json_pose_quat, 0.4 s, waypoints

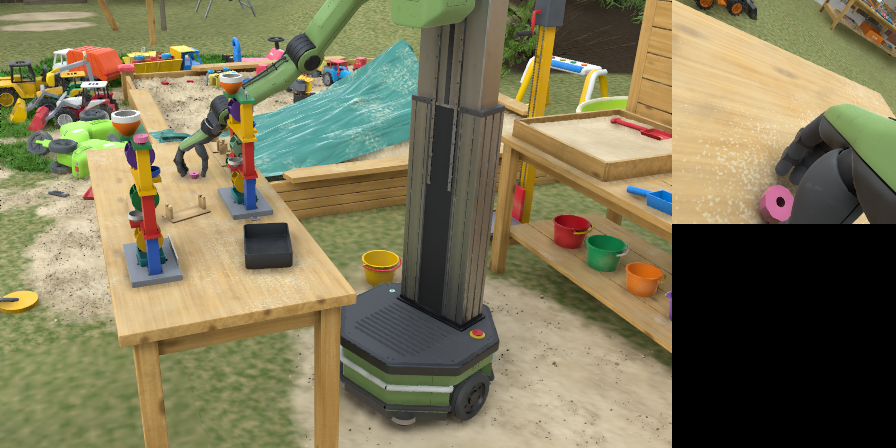R 486 -511 20, 0 0 -100, 63 -78 0, 46, tips 15 17 124, 21 77 126, 4 77 126, -12 77 122. Base. Camera 1552 1247 776, -62 -66 -42, -73 68 1
{"arm": {"position": [0.486, -0.511, 0.020], "rotation": [0.002, -0.942, -0.335, -0.001], "gripper": 0.046, "thumb": [0.015, 0.017, 0.124], "index": [0.021, 0.077, 0.126], "middle": [0.004, 0.077, 0.126], "ring": [-0.012, 0.077, 0.122]}, "base": [0.000, 0.000, 0.000]}

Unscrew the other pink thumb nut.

{"arm": {"position": [0.486, -0.511, 0.095], "rotation": [0.001, -0.942, -0.335, -0.001], "thumb": [0.015, 0.017, 0.125], "middle": [0.004, 0.078, 0.126]}}
